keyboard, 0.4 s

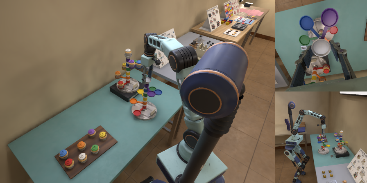R 91 680 944, 0 100 0, -59 0 -81, 56. Base. Camera 996, 3 64 76, 100 -4 0

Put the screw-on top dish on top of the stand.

> e20 x8
